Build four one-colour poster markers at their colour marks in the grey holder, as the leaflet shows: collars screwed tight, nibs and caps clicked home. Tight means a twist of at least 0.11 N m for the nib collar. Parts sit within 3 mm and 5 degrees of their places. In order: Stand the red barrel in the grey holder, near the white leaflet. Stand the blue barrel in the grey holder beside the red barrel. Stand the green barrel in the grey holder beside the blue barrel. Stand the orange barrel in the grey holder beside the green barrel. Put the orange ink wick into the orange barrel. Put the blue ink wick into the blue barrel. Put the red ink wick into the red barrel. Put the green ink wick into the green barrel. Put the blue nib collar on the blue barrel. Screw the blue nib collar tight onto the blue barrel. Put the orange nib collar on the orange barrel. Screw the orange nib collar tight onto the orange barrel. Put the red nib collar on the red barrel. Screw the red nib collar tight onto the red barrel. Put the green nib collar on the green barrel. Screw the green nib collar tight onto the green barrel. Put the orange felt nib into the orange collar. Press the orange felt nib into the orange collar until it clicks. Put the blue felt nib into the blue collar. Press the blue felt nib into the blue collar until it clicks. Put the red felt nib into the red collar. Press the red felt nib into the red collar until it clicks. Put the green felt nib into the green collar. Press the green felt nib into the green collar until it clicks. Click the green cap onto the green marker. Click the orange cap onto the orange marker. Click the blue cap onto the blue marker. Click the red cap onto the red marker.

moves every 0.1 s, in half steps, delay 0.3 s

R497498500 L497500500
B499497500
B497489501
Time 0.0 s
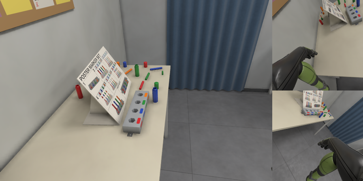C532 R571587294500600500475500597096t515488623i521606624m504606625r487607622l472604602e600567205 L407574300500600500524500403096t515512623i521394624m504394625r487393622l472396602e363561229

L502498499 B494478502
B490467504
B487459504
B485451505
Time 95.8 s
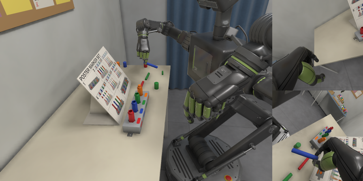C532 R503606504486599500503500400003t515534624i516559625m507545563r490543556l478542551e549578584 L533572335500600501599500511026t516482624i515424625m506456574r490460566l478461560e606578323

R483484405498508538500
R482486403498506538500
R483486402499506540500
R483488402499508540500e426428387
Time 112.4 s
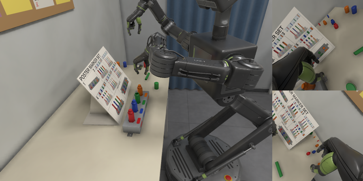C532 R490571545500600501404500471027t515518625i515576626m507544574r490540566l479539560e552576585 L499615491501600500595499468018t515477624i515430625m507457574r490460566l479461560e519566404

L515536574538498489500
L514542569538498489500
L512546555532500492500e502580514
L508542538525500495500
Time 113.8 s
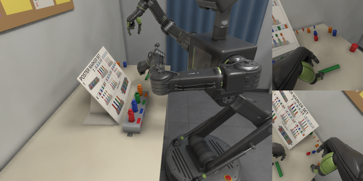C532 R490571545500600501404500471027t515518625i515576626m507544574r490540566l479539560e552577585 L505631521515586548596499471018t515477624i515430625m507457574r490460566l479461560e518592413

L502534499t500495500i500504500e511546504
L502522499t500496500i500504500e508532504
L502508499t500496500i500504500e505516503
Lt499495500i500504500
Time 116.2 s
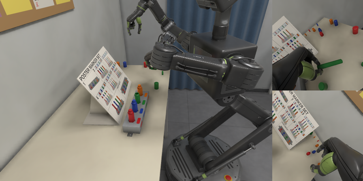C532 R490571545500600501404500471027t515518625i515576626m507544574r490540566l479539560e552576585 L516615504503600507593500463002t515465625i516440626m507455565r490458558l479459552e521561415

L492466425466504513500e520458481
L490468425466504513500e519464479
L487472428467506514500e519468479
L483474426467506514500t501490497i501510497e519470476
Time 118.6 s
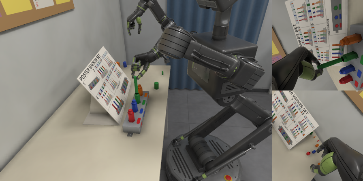C532 R490571545500600501404500471027t515518625i515576626m507544574r490540566l479539560e552576585 L491599445458554427586497449003t516465625i515439625m507455566r490458559l479459554e527545396

L500542497e477558504
L500548497e478562502
L502552499e481566505
L502552499e485562507
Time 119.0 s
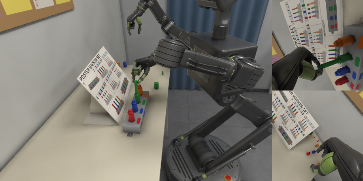C532 R490571545500600501404500471027t515518625i515576626m507544574r490540566l479539560e552576585 L491606445458554427586497449003t516465625i515439625m507455566r490458559l479459554e523553395

L502542499e490552506
L502528499e494538505
L503514497e497520503
hold
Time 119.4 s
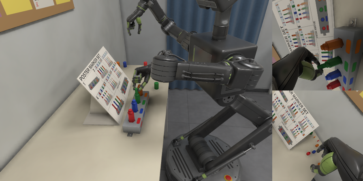C532 R490571545500600501404500471027t515518625i515576626m507544574r490540566l479539560e552576585 L491617445458554427586497449003t516465625i515439625m507455566r490458559l479459554e519567395

hold
hold
Rt500499500i500501500
Rt500493501i502509501m499501511
Rt500482501i504517501m498514535
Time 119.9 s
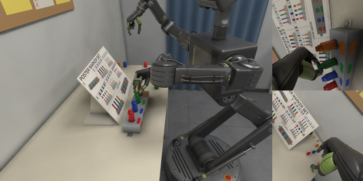C532 R490571545500600501404500471027t515518625i515576626m507544574r490540566l479539560e552576585 L491620445458554427586497449003t516465625i515439625m507455566r490458559l479459554e518572395

Rt500475499i507524499m499537547
Rt501477497i506521497m500557538
Ri505513497m501545517
Rm501527502
Rm501512500
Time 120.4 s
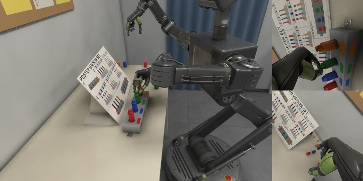C532 R490571545500600501404500471068t515498625i520597626m505565617r490540566l479539560e552576585 L491620445458554427586497449003t516465625i515439625m507455566r490458559l479459554e518572395

Rm501507500
hold
R490506501500496500500t500518502i500483502m500489500 Lt500497499i501503499
R467522507500486500500 L500498497499500498500t501500500i500501500e499510498
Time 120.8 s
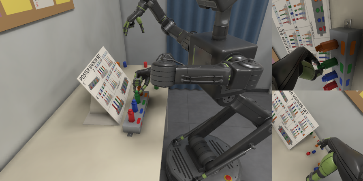C532 R490571545500600501404500471096t515488623i523606624m506603625r490540566l479539560e552576585 L491620445458554427586497449003t516465625i515439625m507455566r490458559l479459554e518572395

R446540514500478500500t499516501i500486501m500489500 Lt500502500i500498500e498518501
R432552515500470500500t499511500i500490500m500489500 L500498500500500500500t500504500i499496500e497520497
R428556516500468500500t500512500i500490500m500488500 L502480499503498500500t500501500i500498500e499508496
R429558515500468500500t500508500i500490500m500488500 L503452495504496499500t500505500i500496500m500500501r500500501e503478495
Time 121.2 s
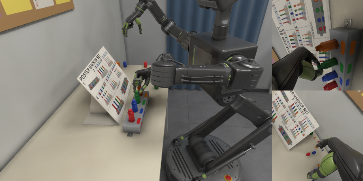C532 R487573546500600501406500467080t515501625i523593626m506597626r490540566l479539560e552577585 L491620445458554427586496449004t516466625i516439625m507455566r490458559l479459554e518573395

R431560514500466500500i500496500m500488500 L506426482510494497500t499514500i500487500m500500502r500500502l500500502e510450481
R431564514500466500500t500503500i500495500m500495500 L514412460516488494500i500489500m499499503e521422456
R433566514501468502500m500495500 L522410440521486491500m499499503r500500502e537404435
R438568513500468503500t500500499i500498500m500498500e458490481 L529420426522484489500i500498500m500501505r500500502l500500502e551406421
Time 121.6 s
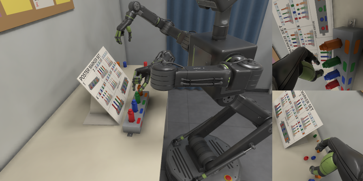C532 R471586550500600500416501446053t515514625i523580626m506584626r490540566l479539560e549577584 L491615445460555427586497450008t516469625i515436625m507455566r490458560l479459554e518573394

R441570513498468501500t500505499i500496499m500495499r500500499l500500499 L533432415524484491500m500501504e568414412
R443572513500468503500t500501500i500500499m500499500r500499500l501500500 L535440411522484492500m500501504r499500502e582422405
R448578510501466502500r500499500 L537446407522484492500l500500501e595434405
R454582510500466500500i500502500r500500501 L537450404525484492500r500500502e605452404
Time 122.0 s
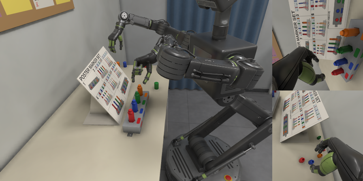C532 R456602554501600500432501427045t515517625i523576626m506577626r490540566l479539560e540575580 L496597433470567432591498458027t515482625i515425625m506455570r490458562l478459556e525554379

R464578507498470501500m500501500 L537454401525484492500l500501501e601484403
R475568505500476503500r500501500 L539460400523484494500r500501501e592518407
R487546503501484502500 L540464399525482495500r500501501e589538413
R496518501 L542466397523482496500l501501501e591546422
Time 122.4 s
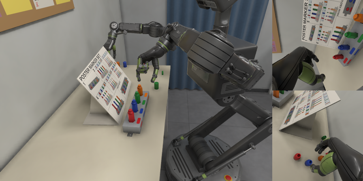C532 R444619558501600500452500412043t515518624i523576625m506575626r490540566l479539560e525576571 L503586413482580442595498469027t515483625i515425625m506456574r490458564l478459558e546540357

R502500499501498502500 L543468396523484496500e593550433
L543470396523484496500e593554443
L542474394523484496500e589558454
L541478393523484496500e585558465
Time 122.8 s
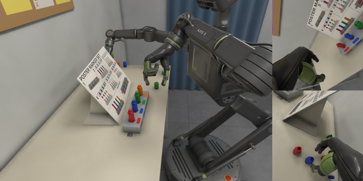C532 R440630559500600500463500407044t515518624i523576625m506576625r490540566l479539560e517580564 L511579392492590457598499481027t515483625i515425625m506456574r490459565l478461559e567547337

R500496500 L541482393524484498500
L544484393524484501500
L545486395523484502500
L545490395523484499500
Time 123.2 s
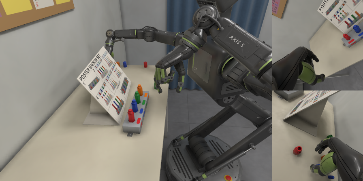C532 R441630559500600501464500407044t515518624i523576625m506576625r490540566l479539560e517580565 L520573370499596473600499492027t515483625i515425625m506456574r490459566l479461559e587560326

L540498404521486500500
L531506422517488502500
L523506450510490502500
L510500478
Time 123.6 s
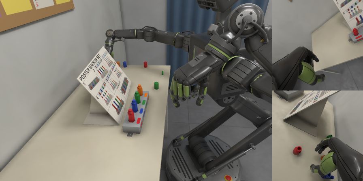C532 R441629559500600501464500407044t515518624i523576625m506576625r490540566l479539560e517580564 L530571344501600494600500506027t515483625i515425625m506456574r490459566l479461559e604575323

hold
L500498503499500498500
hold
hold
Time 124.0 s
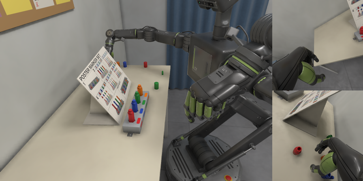C532 R441629558500600501464500407044t515518624i523576625m506576625r490540566l479539560e517580564 L533572335500600501599500511027t515483625i515425625m506456574r490459566l479461559e608578323

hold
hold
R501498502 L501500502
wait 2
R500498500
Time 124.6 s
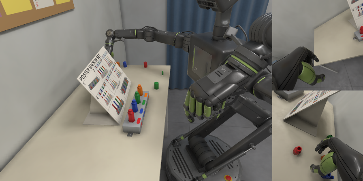C532 R440629559500600501464500407044t515518624i523576625m506576625r490540566l479539560e517580564 L533572336500600500599500511027t515483625i515425625m506456574r490459566l479461559e607577323

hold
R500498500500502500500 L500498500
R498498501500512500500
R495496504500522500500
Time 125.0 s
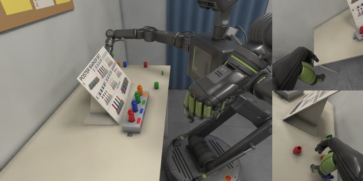C532 R440629559500600501464500407044t515518624i523576625m506576625r490540566l479539560e517580564 L533572336500600500599500511027t515483625i515425625m506456574r490459566l479461559e607577323

R492494506500530500500
R491496505500536500500
R491496505498536501500
R490496506500536503500
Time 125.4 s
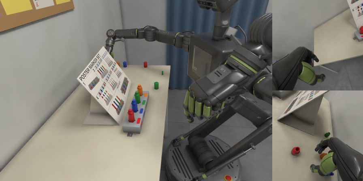C532 R439629559500600501453501412044t515518624i523576625m506576625r490540566l479539560e519580566 L533572336500600500599500511027t515483625i515425625m506456574r490459566l479461559e607577323

R490496506501538502500
R491496505500536500500
R490494506500536500500
R490496506500536500500
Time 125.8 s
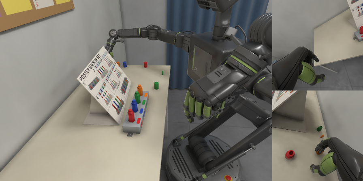C532 R437629561500600501431500428044t515518624i523576625m506576625r490540566l479539560e524580571 L533572336500600500599500511027t515483625i515425625m506456574r490459566l479461559e607577323

R490496506500536500500e515492508
R491496505500536500500e511488507
R490496506501538502500
R490498506501538502500
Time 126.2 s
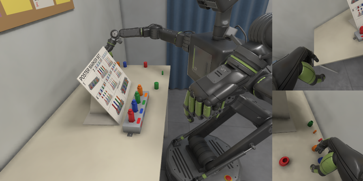C532 R435629562500600501414500450044t515518624i523576625m506576625r490540566l479539560e528579574 L533572336500600500599500511027t515483625i515425625m506456574r490459566l479461559e607577323

R490496506500536500500
R490496506500536500500
R491498505500536500500
R491498505500538500500
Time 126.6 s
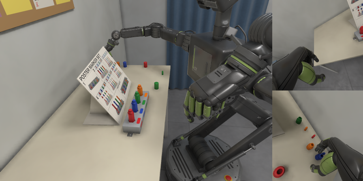C532 R432628563500600501403500476044t515518624i523576625m506576625r490540566l479539560e530577575 L533572336500600500599500511027t515483625i515425625m506456574r490459566l479461559e607577323

R490496506500538500500
R490496506500536500500
R490498506500536500500
R490498506500536500500e483484486
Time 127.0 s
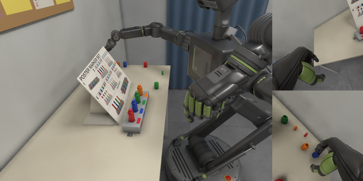C532 R430628565500600501400500504044t515518624i523576625m506576625r490540566l479539560e529576574 L533572336500600500599500511027t515483625i515425625m506456574r490459566l479461559e607577323

R488498505501536502500e482486484
R491498505501538502500e482492484
R491500505500538500500
R490498506500536500500
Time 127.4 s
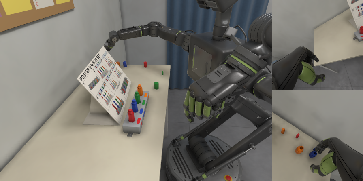C532 R428628566500600500405500530044t515518624i523576625m506576625r490540566l479539560e526574572 L533572336500600500599500511027t515483625i515425625m506456574r490459566l479461559e607577323

R491500505500536500500
R490500506500536500500
R490500506500536500500
R491500505500536500500
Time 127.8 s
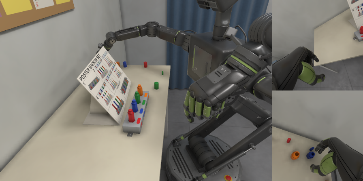C532 R426628567500600501417500556044t515518624i523576625m506576625r490540566l479539560e522573568 L533572336500600500599500511027t515483625i515425625m506456574r490459566l479461559e607577323

R491500505502536499500
R491500505502536499500
R491502505500536500500
R491504505500536500500
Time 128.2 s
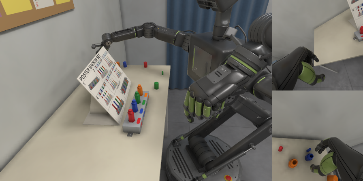C532 R423628569500600500436500577044t515518624i523576625m506576625r490540566l479539560e516573562 L533572336500600500599500511027t515483625i515425625m506456574r490459566l479461559e607577323

R493504504500532500500e469500453
R494504502500526500500
R498500501500514500500
hold
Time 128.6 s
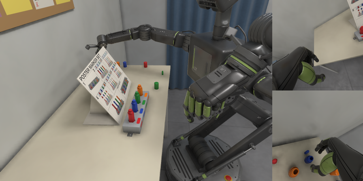C532 R421629570500600500459500591044t515518624i523576625m506576625r490540566l479539560e509574553 L533572336500600500599500511027t515483625i515425625m506456574r490459566l479461559e607577323

R503498503
hold
R501500502t500505500i500496500m500495500
R501516502
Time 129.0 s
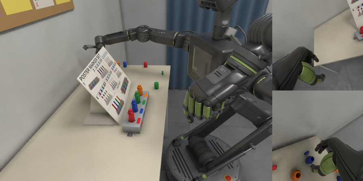C532 R420629570500600500467500595044t515518624i523576625m506576625r490540566l479539560e505574548 L533572336500600500599500511027t515483625i515425625m506456574r490459566l479461559e607577323

R503534500t500505500i500496500m500495500
R503542500t500505500i500496500m500495500
R501544502t500504500i500496500m500495500
R501536502t500504500i500496500m500495500
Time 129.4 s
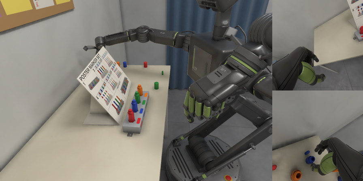C532 R420632570501600501467500594036t515522625i523573625m506572625r490540566l479539560e505575548 L533572336500600500599500511027t515483625i515425625m506456574r490459566l479461559e607577323

R500526500t500505500i500496500m500495500
R500512500t500505500i500496500m500495500
R503502500t500500499i500496501m500499500
Rt500499499i500496500
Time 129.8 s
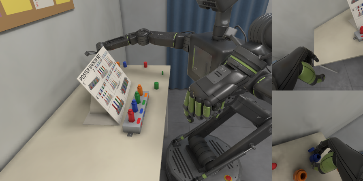C532 R420641570501600501467500594026t515526625i523568625m506566626r490540566l479539560e505579548 L533572336500600500599500511027t515483625i515425625m506456574r490459566l479461559e607577323

Rt500505499i500499500m500497499
Rt501513498i500498499m500494498r500500498l500500498
Rt501515497i500498499m500494498r500500497
Rt501513497i499496498l500500497
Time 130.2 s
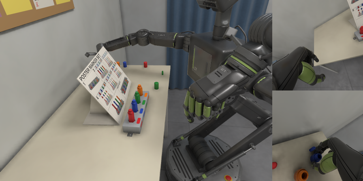C532 R421642570500600501467499594024t515526624i524565626m506565626r490540566l479539560e505580547 L533572336500600500599500511027t515483625i515425625m506456574r490459566l479461559e607577323

Ri499495498m500493497r500500497
Ri499494498r500500497l501500498
Rt501512497l501500498
R500496500t501513497r500500497l500500498
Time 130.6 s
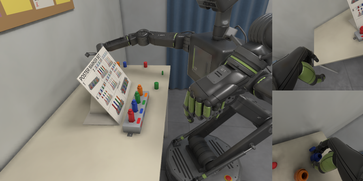C532 R421642570500600501467500594021t515529624i524566625m506564626r490540564l479540557e505580547 L533572336500600500599500511027t515483625i515425625m506456574r490459566l479461559e607577323

R500480500m499492498l500500498
R501458502500498500500r500500497l500500498
R503426500500486500500t500514496m499492497r500501497l500501498
R505404496500474500500l500501498
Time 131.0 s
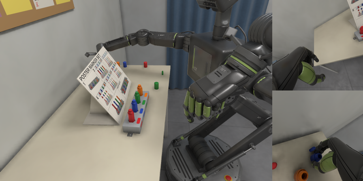C532 R420642570501600501467500594021t516529625i524565625m507564625r491540560l479540555e504580547 L533572336500600500599500511027t515483625i515425625m506456574r490459566l479461559e607577323

R508392491501468502500e531446537
R510392487501466502500t501515496i499494499r499501499l500501499e531448531
R512392480500464500500m500492497l500501499e529454525
R514396476499464498500t501516495i499493498m500491496r499501499e527462519
